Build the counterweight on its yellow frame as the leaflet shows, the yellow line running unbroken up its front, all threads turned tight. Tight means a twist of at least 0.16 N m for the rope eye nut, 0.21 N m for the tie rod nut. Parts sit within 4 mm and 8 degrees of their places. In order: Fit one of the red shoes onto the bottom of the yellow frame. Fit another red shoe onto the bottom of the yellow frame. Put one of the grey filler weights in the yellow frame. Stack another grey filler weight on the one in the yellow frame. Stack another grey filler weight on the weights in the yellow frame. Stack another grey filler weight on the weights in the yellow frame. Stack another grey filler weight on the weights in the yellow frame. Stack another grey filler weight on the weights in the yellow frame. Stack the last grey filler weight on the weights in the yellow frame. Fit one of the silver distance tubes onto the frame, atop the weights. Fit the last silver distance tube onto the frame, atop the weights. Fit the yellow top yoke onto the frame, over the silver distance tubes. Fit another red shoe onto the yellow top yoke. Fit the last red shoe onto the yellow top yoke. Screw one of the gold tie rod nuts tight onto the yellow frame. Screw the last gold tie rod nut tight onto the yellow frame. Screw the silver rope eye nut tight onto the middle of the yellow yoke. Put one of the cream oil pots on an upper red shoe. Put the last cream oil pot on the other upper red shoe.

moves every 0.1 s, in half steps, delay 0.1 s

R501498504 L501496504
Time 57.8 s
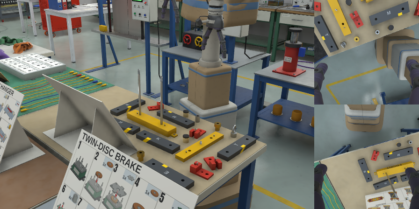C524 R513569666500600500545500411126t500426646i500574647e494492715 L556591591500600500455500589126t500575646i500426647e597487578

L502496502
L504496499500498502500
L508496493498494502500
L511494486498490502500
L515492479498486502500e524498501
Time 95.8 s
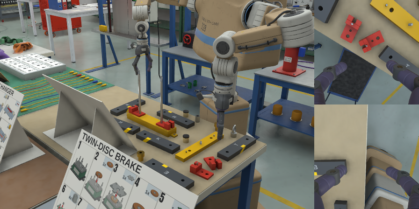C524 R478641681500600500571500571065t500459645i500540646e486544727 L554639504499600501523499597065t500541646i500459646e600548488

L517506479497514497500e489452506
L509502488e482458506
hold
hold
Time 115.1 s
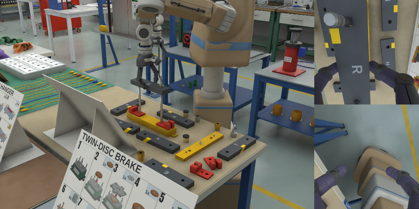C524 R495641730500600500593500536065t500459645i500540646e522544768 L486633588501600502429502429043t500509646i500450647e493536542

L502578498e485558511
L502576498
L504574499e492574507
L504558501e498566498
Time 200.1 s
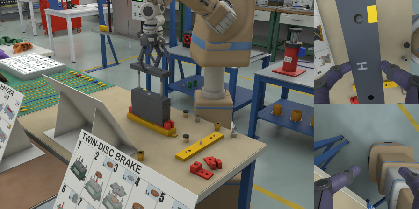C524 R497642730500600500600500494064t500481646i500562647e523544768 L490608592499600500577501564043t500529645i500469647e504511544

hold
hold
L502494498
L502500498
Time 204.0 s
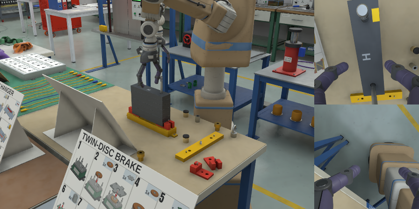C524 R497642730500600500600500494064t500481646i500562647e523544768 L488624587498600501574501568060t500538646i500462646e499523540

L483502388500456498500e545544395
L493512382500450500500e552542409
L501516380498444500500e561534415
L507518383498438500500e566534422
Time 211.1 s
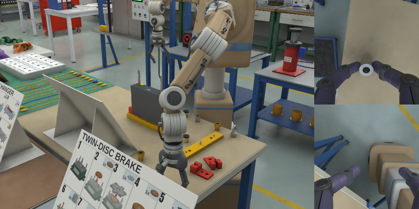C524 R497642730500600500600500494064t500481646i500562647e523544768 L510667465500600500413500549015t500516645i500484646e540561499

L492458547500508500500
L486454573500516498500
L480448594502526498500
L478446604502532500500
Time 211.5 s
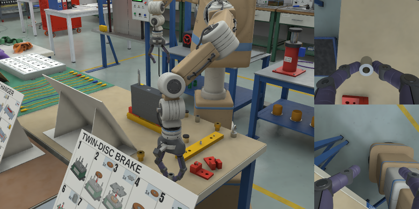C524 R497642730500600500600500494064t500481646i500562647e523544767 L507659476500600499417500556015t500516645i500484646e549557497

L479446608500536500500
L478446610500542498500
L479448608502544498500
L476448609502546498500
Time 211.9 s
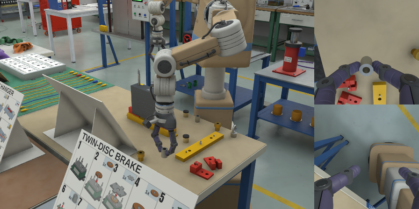C524 R497642730500600500600500494064t500481646i500562647e523544767 L502648498499600499436501577015t500516645i500484646e551555497

L476448611502550498500
L476450611502550498500
L478450612502552498500
Re498500498 L478450612502552498500e419472524
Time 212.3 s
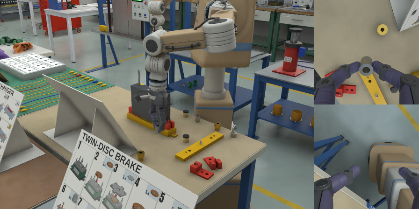C524 R497642730500600500600500494064t500481646i500562647e523544767 L497637521499600499468500595015t500516645i500484646e540553498

L478450612502552498500e413456534
L476448611500554498500e407436543
L478448610500554498500e408424558
L478448610500550498500e416412568
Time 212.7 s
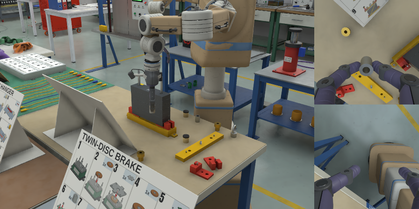C524 R497642730500600500600500494064t500481646i500562647e523544768 L491627543499600499506501600015t500516645i500484646e522541507

L478450610502550498500e421424581
L479452608502548498500e431442583
L476452609502544498500e436454587
L476452609502542498500e445454593
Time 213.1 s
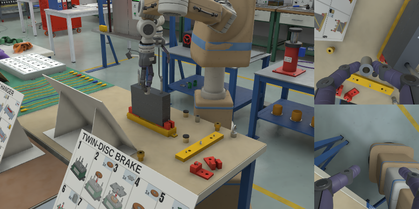C524 R497642730500600500600500494064t500481646i500562647e523544768 L486617566499600499541501591015t500516645i500484646e507527524

L478452612502540498500
L478452610500536498500
L478456604500530500500
L479462598502524500500e480468592
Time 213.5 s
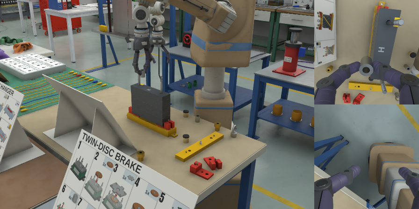C524 R497642730500600500600500494064t500481646i500562647e523544768 L481607589500600499564501577015t500516645i500484646e499519545

L485472579e493470578
L490484555502504500500e496482556
L494498529
L498508510
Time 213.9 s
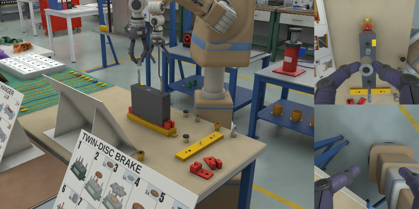C524 R497642730500600500600500494064t500481646i500562647e523544768 L477603605500600499570500571015t500516645i500484646e498514557

hold
L503502497
hold
hold
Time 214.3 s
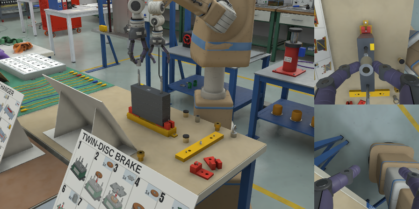C524 R497642730500600500600500494064t500481646i500562647e524544768 L477605605500600500570500571015t500516645i500484646e497515557

hold
hold
L503498495
L504500493
hold
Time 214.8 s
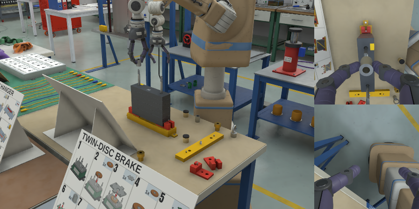C524 R497642730500600500600500494064t500481646i500562647e524544768 L477605605500600500570500571015t500516645i500484646e497515557

L505498497
hold
hold
L500504498
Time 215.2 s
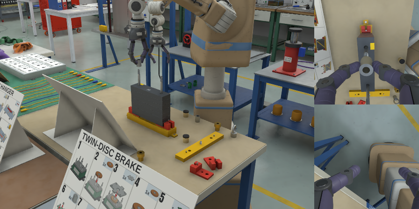C524 R497642730500600500600500494064t500481646i500562647e524544768 L477605605500600500570500571015t500516645i500484646e497515557

L500512498
L503514497
L503514497
L503514497
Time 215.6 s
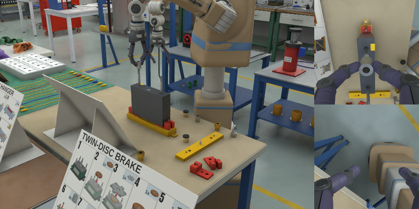C524 R497642730500600500600500494064t500481646i500562647e524544768 L477608605500600500570500571015t500516645i500484646e496517557

L502514498
hold
L502500498
hold
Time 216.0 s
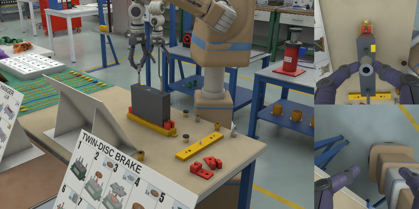C524 R497642730500600500600500494064t500481646i500562647e524544768 L477610605500600500570500571015t500516645i500484646e495519557

hold
L502522498
L502546498498500502500
L502560498
L503560497
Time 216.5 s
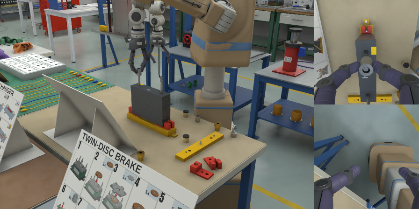C524 R497642730500600500600500494064t500481646i500562647e524544768 L477618605499600499570501571015t500516645i500484646e492524559

L503550497
L503532497
L502520498
L502514498
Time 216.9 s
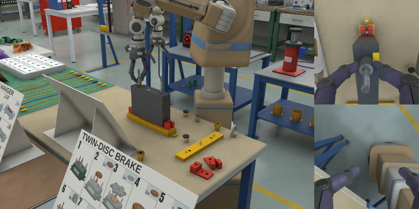C524 R497642730500600500600500494064t500481646i500562647e524544768 L477627605499600499570501571015t500516645i500484646e490529560

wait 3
L503500497t500490496i500515494
Lt500497499i500505499
Lt500501500i500499500
Lt500503500i500497500
Lt500505500i500495500
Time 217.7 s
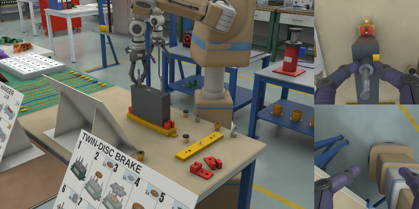C524 R497642730500600500600500494064t500481646i500562647e524544768 L477628605499600499570501571018t500517646i500483647e490530560

L502498498t500510500i500490500
Li500492500
Lt500505500i500495500
hold
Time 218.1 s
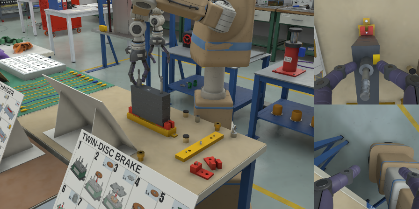C524 R497642730500600500600500494064t500481646i500562647e524544768 L477628605499600499570501571036t500527646i500474647e490530560

hold
L502494498
L502478498
L502456498
L505434497
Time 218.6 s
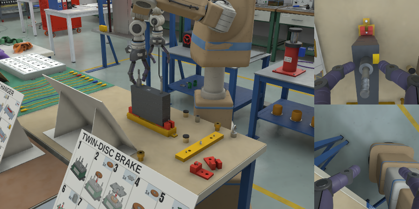C524 R497642730500600500600500494064t500481646i500562647e524544768 L477625605499600499570501571037t500527646i500473647e491527559

L507422495
L522428494e525452489
L539448492e523460491
L561480493498502500500
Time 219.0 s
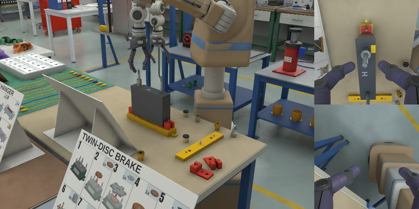C524 R497642730500600500600500494064t500481646i500562647e524544768 L480611604499600499570502571037t500527646i500473647e496517556

L577510494498506500500
L584546502500512498500
L579574511501518496500
L573590520501522496500
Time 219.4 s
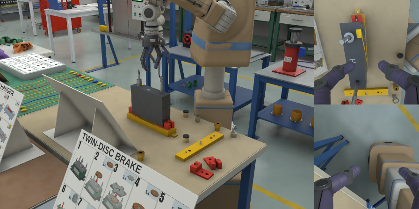C524 R498642730500600500600500494064t500481646i500562647e523544768 L495616604499600499574502567037t500527646i500473647e493521559

L564598524500522498500
L556604526502522498500
L550606525502520498500e477590567
L540602521502514498500
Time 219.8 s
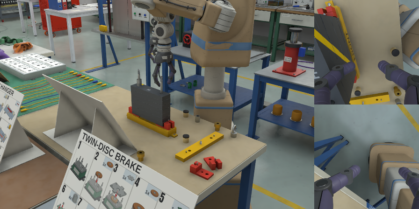C524 R497642730500600500600500494064t500481646i500562647e523544768 L508638610501600499584500554037t500527646i500473647e487539574

L532596515
L521580507502502500500
L510560500
L504530499
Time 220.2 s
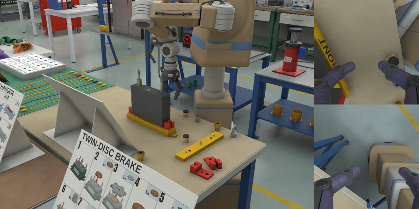C524 R497642730500600500600500494064t500481646i500562647e523544768 L513656613502600499587499550037t500527646i500473647e486555580

L502510498
hold
hold
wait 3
L500496500
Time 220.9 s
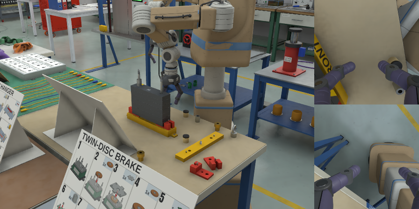C524 R497642730500600500600500494064t500481646i500562647e523544768 L514659613501600499587499550037t500527646i500473647e486556580

hold
L502498498
hold
B499500499
B491503500
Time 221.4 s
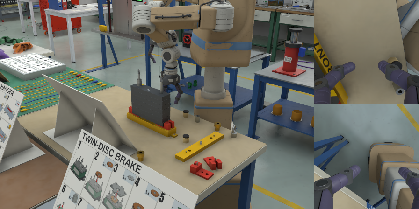C524 R498642730500600500600500494064t500481646i500562647e524544768 L514659613501600499587499550037t500527646i500473647e486556580

B477507501
B463511502
B454514503
B450515503
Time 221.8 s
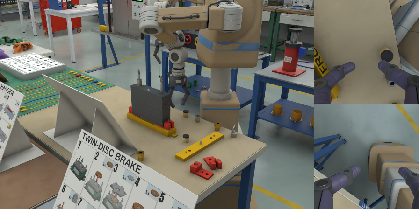C524 R511642725500600500600500495064t500481646i500562647e537544763 L527659608501600500587499550037t500527646i500473647e500556575

B451515503
B461512503
B473508502
hold
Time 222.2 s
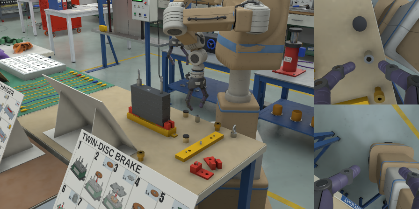C524 R527642718500600500600500495064t500481646i500562647e551544756 L544659601501600500586499551037t500527646i500473647e517556568

L496498501500500500500
hold
hold
hold
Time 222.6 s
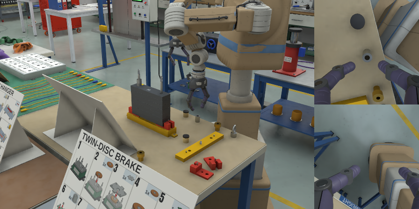C524 R526642719501600500600499495064t500481646i500562647e552544756 L544659602501600499586499551037t500527646i500473647e517556568

hold
hold
hold
L501520496
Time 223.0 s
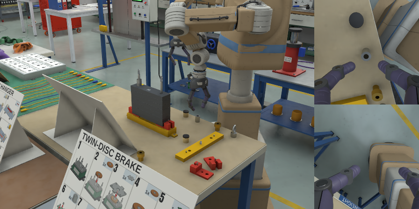C524 R527642718500600500600500495064t500481646i500562647e552544756 L544659601501600500586499551037t500527646i500473647e517556568

L503542497502502502500
L503548497
L502544498e506546493
L502534498e505542487
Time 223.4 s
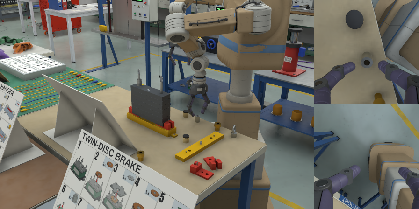C524 R527642718500600500600500495064t500481646i500562647e552544756 L544668601500600500587500550037t500527646i500473647e518565568

L503524497e505536485
L502512498
hold
L502498498
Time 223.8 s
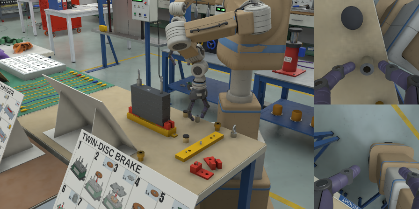C524 R527642718500600500600500495064t500481646i500562647e552544756 L544672601500600500587500550037t500527646i500473647e519570566

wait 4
L503498497
hold
hold
L502498498
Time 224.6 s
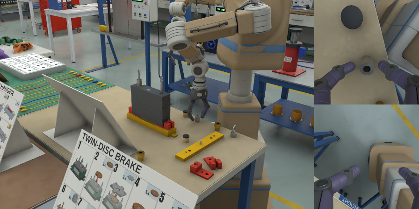C524 R527642718500600500600500495064t500481646i500562647e552544756 L544672601500600500587500550037t500527646i500473647e519570566

hold
Lt500496500i500505500
hold
Lt500496500i500505500
L502498498t500496500i500505500
Lt500496500i500505500
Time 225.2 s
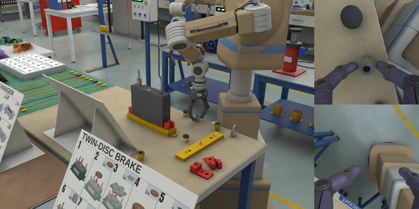C524 R527642718500600500600500495064t500481646i500562647e552544756 L544672601500600500587500550027t500522646i500479647e519570566

Lt500496500i500505500
Lt500496500i500505500
Lt500496500i500505500
Lt500499501i500501500
Lt500496499i500508497
